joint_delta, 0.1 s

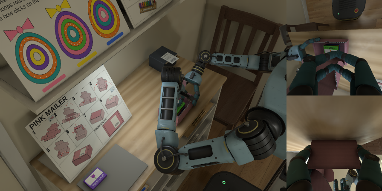R joints 26 36 -38 91 -86 69 19, 460 -67 37, -3 82 -57, -100 -4 -1, 101, tips 19 -59 132, 19 58 133, -19 59 132, -19 -61 132. L joints 50 33 -47 113 -108 99 151, 429 63 147, 2 -34 -94, 5 94 -34, 0, tips 19 8 125, 19 -1 123, -19 -5 124, -19 5 124. Torso joints 701. Base. Camera 46 809 1066, 41 -54 -73, -80 -60 -1

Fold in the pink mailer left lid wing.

R498497499493501498492486t500536502i501445497m501459501r500534504 L588468449473530550404524t500513506i500480508m500485507r500516507 T501 B500500500
